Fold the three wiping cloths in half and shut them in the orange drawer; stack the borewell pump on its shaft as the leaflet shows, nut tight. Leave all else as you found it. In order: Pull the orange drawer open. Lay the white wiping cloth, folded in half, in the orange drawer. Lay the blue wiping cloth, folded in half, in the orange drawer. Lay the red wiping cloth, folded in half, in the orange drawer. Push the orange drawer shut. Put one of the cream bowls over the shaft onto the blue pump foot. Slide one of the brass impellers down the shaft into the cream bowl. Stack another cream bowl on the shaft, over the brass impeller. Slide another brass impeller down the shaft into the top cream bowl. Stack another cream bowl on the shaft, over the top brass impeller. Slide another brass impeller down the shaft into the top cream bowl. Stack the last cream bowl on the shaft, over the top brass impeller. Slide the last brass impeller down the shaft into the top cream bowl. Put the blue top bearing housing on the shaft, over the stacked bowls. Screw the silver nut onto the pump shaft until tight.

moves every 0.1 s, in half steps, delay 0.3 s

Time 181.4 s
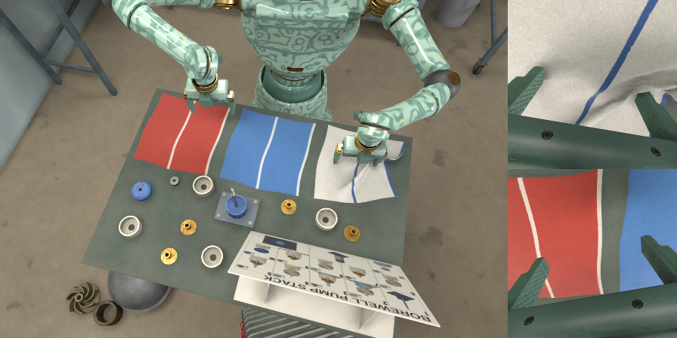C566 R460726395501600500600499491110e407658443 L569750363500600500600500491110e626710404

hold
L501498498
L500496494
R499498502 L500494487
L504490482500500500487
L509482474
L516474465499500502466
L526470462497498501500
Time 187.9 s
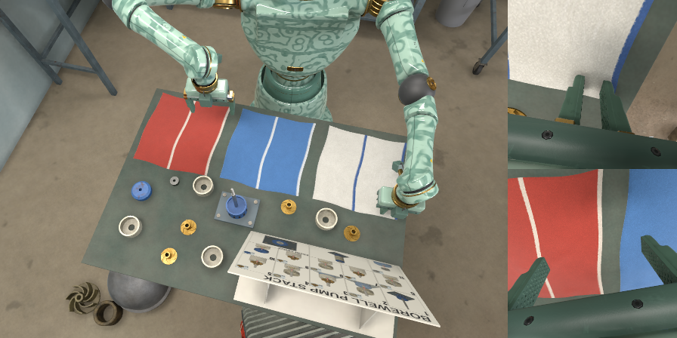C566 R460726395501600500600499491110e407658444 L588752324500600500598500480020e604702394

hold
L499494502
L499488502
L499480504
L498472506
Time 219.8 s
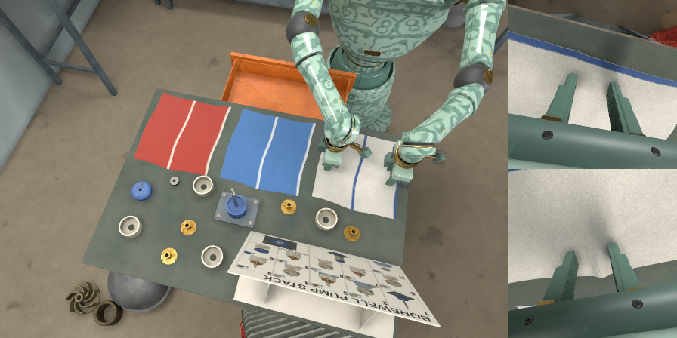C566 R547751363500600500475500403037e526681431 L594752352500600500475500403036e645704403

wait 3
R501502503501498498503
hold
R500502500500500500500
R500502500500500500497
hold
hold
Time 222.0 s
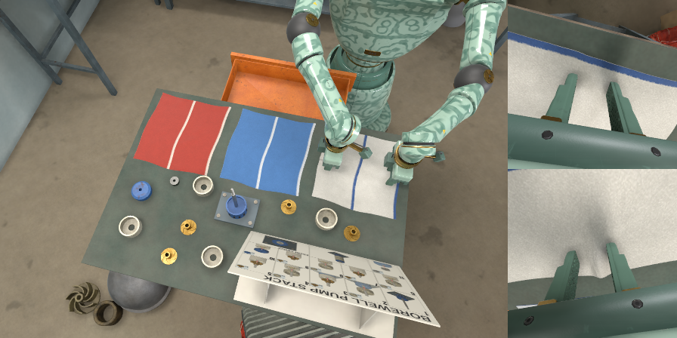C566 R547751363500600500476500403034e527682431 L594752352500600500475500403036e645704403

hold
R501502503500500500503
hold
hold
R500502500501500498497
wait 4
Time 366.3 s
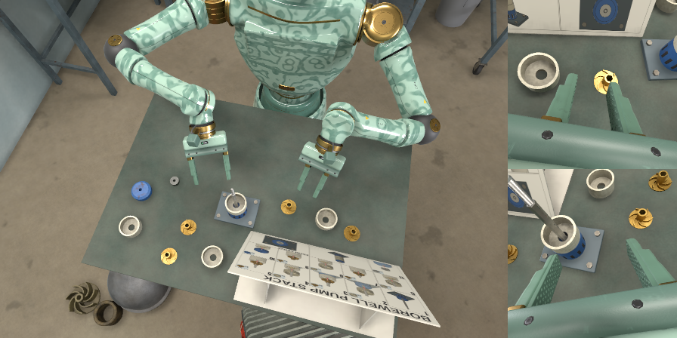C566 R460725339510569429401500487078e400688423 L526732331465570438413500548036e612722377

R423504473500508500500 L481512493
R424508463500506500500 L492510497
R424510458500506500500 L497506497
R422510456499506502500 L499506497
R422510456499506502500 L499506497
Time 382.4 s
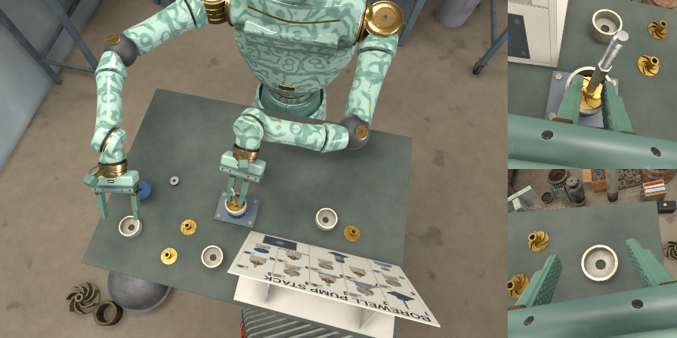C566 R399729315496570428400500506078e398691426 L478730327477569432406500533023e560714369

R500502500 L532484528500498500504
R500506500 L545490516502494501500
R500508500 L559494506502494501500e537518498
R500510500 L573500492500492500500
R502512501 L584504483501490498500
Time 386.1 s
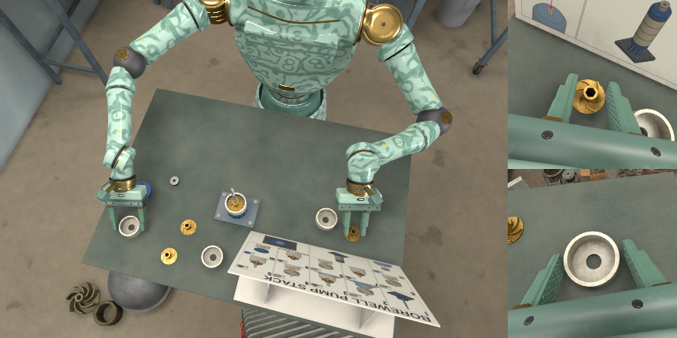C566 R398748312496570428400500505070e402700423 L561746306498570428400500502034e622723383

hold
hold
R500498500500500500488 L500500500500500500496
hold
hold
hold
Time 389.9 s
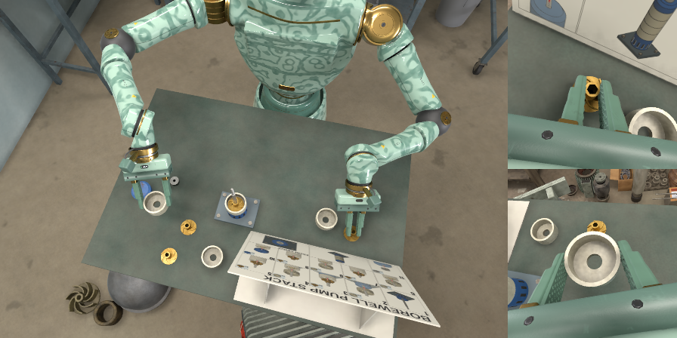C566 R428716319507569428401500490059e399685425 L561748306498570428400500502016e622724383

R580466513
R583472510500496500500
R583482504
R584486502500498500500
R577490504
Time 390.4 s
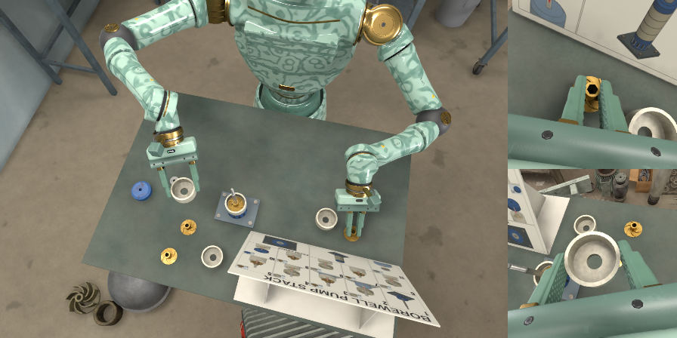C566 R449704323514569429402500481059e403678421 L561748306498570428400500502016e622724383

R567494502
R554498502
R539502503
R524502504
R512502502
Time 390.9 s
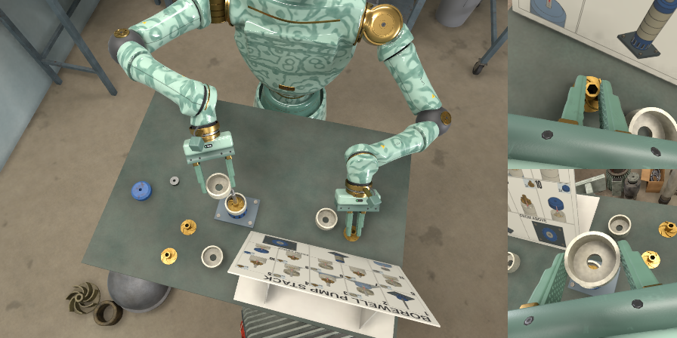C566 R471701323514570430402500480059e412674411 L561748306498570428400500502016e622724383

hold
hold
hold
R499502502
R499506502
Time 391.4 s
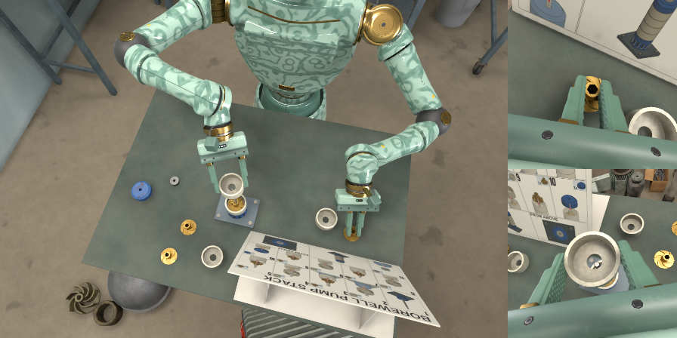C566 R477701323515569430402500479059e416673409 L561748306498570428400500502016e622724383

R499514502
R501520503
R502526501
R500530500
R499532502
R499532502
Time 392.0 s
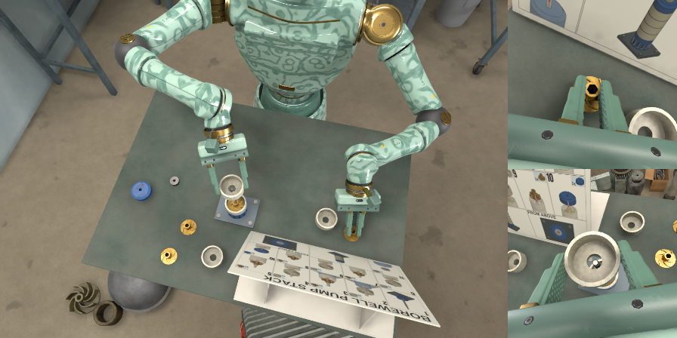C566 R477705323515569430402500479059e415675409 L561748306498570428400500502016e622724383

R499532502
R499532502
R499532502
R500532500
R500532500
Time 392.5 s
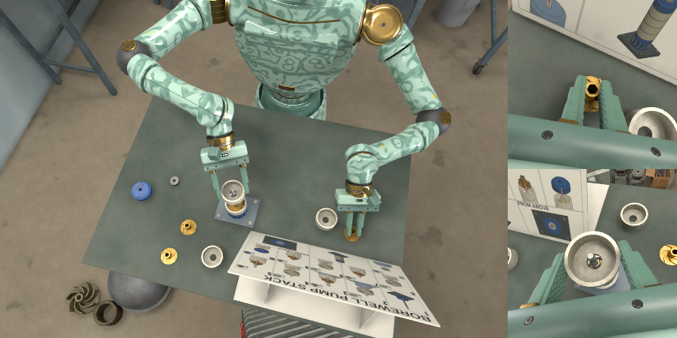C566 R477714323515570430402500479059e414680408 L561748306498570428400500502016e622724383

R501532503
R501528503
R499524502
R499520502
R500516500
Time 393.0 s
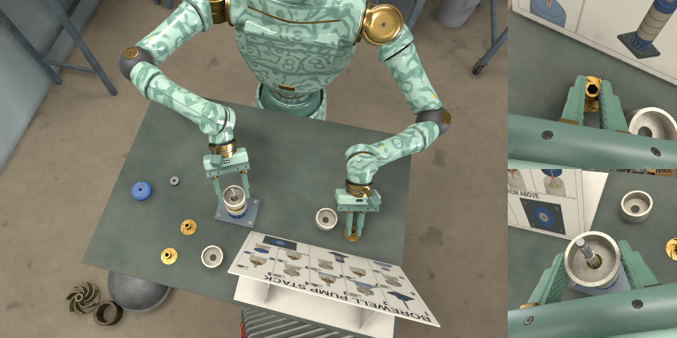C566 R477723323515570430402499479059e414686408 L561748306498570428400500502016e622724383

R500510500e500500500
R499508502
R499504502
R499504502
R502504501
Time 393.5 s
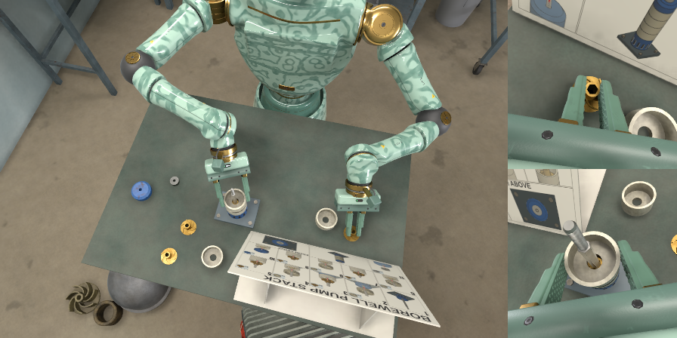C566 R477729323514570430402499479059e414688408 L561748306498570428400500502016e622724383

R501506503
R499506502
R500504500
R500504500
R500506500500500500500
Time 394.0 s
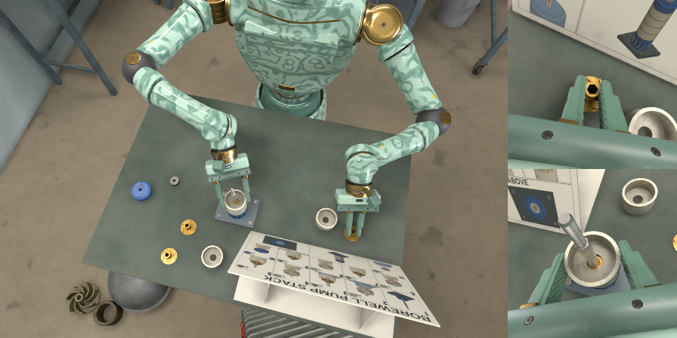C566 R477731323514570430402499479059e414689408 L561748306498570428400500502016e622724383

hold
hold
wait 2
R500504500
R500502500
R500500500500500500510
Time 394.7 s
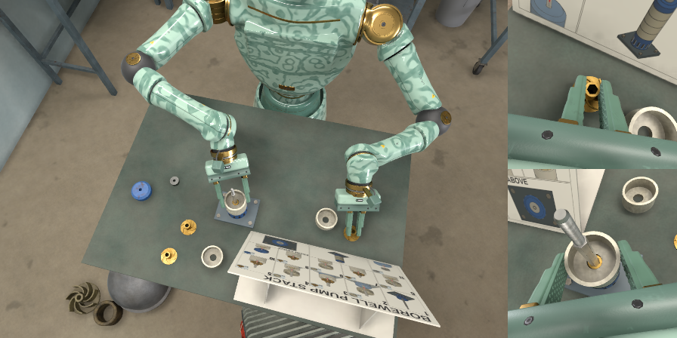C566 R477731323515569430402500479059e414690408 L561748306498570428400500502016e622724383

hold
R500498500499500502515
hold
R501496503
R500494506 L502494501
R498492512 L502488501
R495486520 L499478502
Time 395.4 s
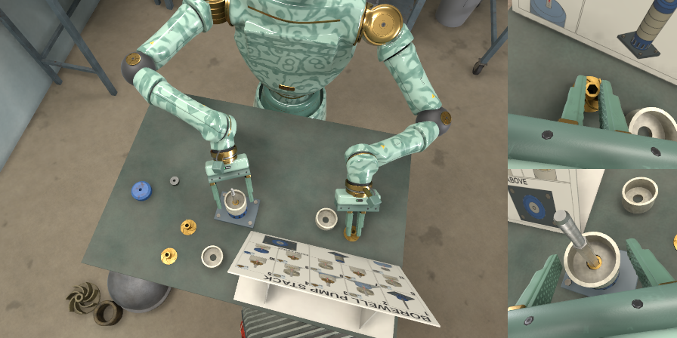C566 R477731323515569430402500479078e414690408 L561748306498570428400500502016e622724383

R493480527 L499470502
R490474535 L497462503
R487474538500500500496 L494458504
R475476534 L485454507498504499500
R462480529502498501493 L474452512500508500500
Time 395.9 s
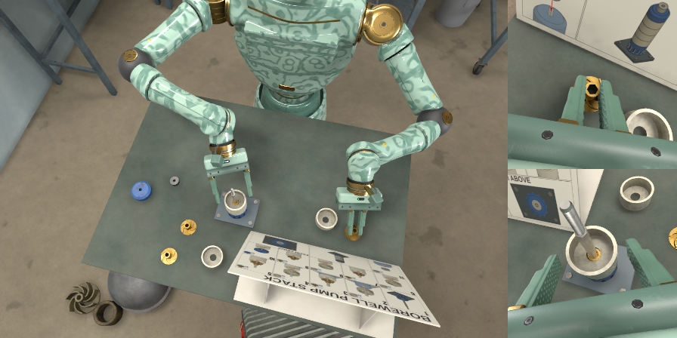C566 R476728327515569429402500479078e412688410 L561744306498570428400500502016e622722382

R448486522 L462448518500510500500
R435492515500498500492 L452448523500512500500
R424496511500496500500e459498556 L442448526500514500500
R419498507500496500493 L437446529500516500500
R420498504500496500500 L435448528500516500500
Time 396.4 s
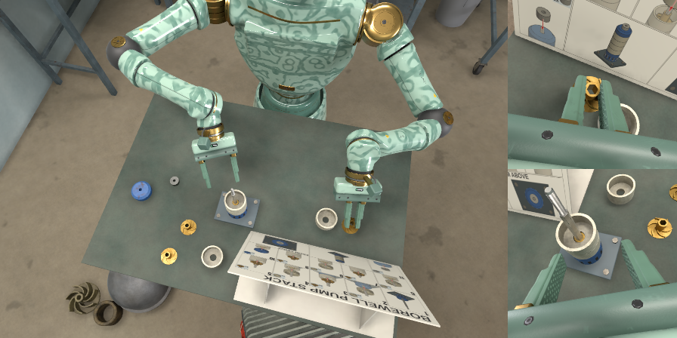C566 R468722335515570430402500479067e403685419 L555731309495569428400500507016e619718378

R428500500500496500495 L434452525500514500500
R435502492500496500500 L428454523500514500500e442482471
R440504485500498500496 L425458520500514500500
R447508477500498500500 L424462516500514500500
R452510474500498500497 L423464515500514500500
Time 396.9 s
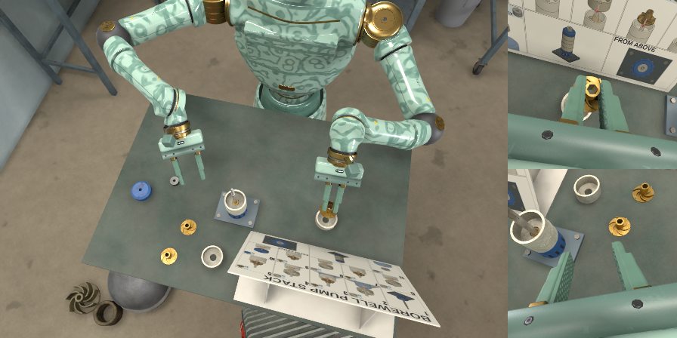C566 R447722337518569430403500475047e394686433 L538717316485569430402500521016e609713371

R455510471500498500500 L421464514500512500500
R455508471500498500497 L421464514499512502500
R460508475500498500500 L421468514499512502500
R467506480 L421472513499510502500e429482496
R476504485 L419476512497506501500e428484500
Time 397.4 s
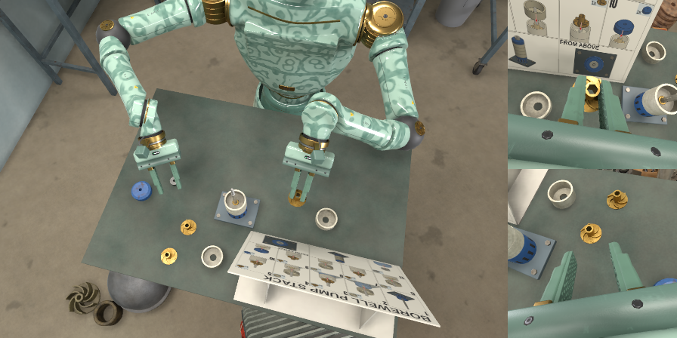C566 R432725331520570431404500473040e393688435 L516707320476570432406500533016e591706364

R482502490498500499500 L418482511498504499500e427482502
R491502495 L423488509500504500500
R496500499500500500500 L430494507499502502500
L442498507
L454500505
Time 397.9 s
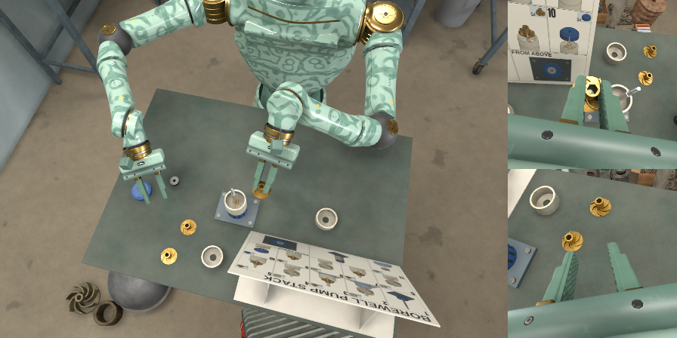C566 R423727326521569431404500471037e394689433 L494700323471570434408500540016e571700363

L469502504
L482504502
L491504501
L495504502
hold
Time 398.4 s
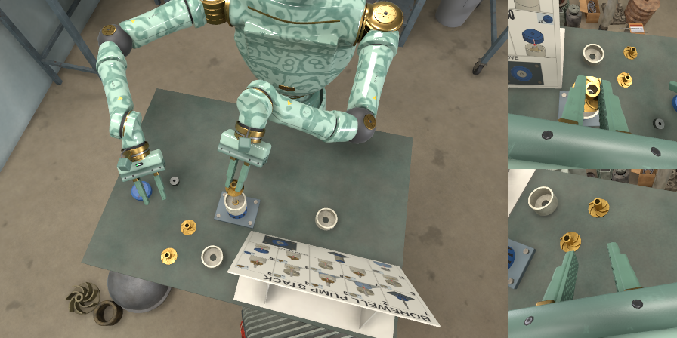C566 R423727325521570431404500471037e394689433 L479700325470570435409500541016e558697365

L499502502
L502506501
L502508501
L502510501
L501512503
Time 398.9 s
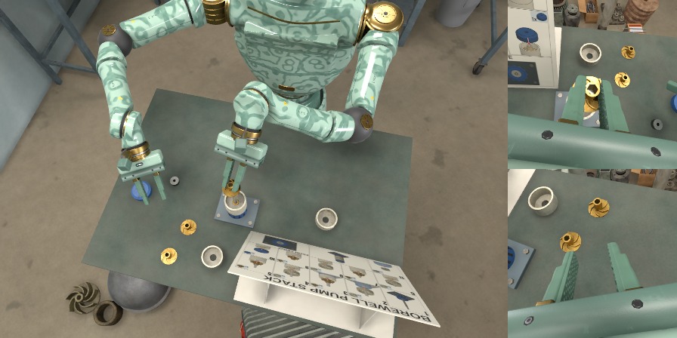C566 R423727325521569431404500471037e394689433 L477702325470569435409500541016e557697366

L501514503
L500516500
L500516500
L502514501
L502510501
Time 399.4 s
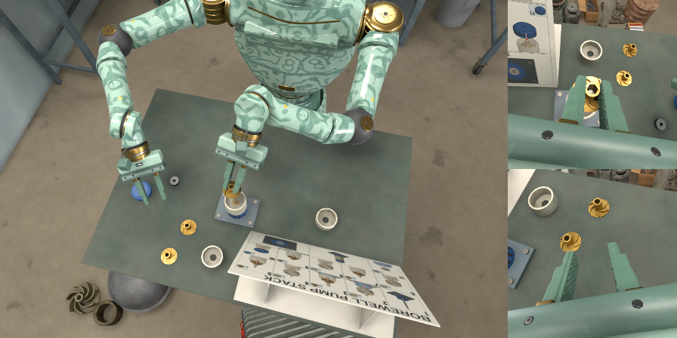C566 R423727325521570431404500471037e394690433 L477705325470569434409500541016e558700366

L501508503
L501506503
L499504502
hold
hold
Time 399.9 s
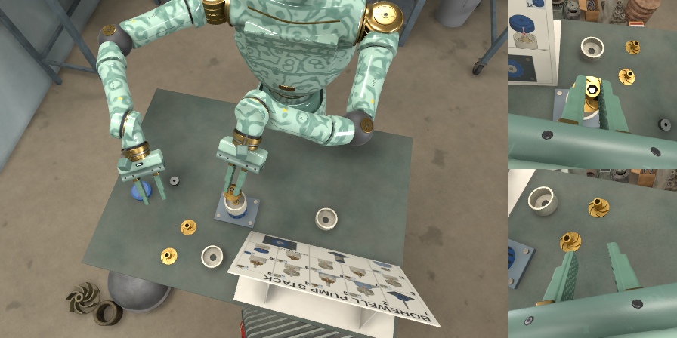C566 R423727325521570431404500471037e394690433 L477709325470569434409500541016e559702366

L502498501
hold
hold
hold
hold
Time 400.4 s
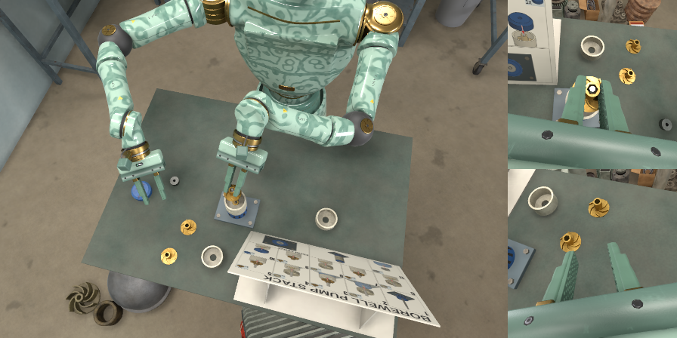C566 R423727325521569431404500471037e394690433 L477710325470569435409500541016e559702366

L499500502
L499502502
L501502503
L501502503
L502504501
L500504500
L499504502
L501504503
